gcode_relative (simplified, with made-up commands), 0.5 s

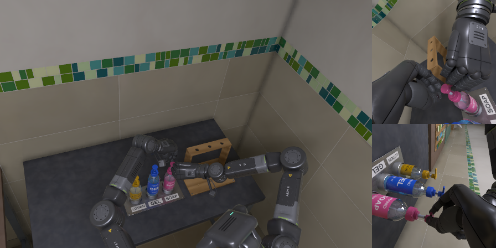R 536 -91 211, 82 5 -57, -2 100 5, 0, tips 16 37 125, 16 56 126, 6 44 65, -10 42 57, -21 41 52. L 569 -71 246, 6 -15 -99, -20 97 -16, 3, tips 15 -38 124, 24 -56 125, 6 -56 125, -10 -40 66, -22 -39 60. Base. Camera -199 357 1382, 60 -37 -71, -40 -91 13

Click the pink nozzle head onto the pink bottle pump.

T1 G91 G1 X0.0 Y0.3 Z0.0 A0.0 B0.0 C0.0 S0.1
T2 G91 G1 X-0.8 Y-9.6 Z-11.7 A0.0 B0.0 C0.0 S2.6
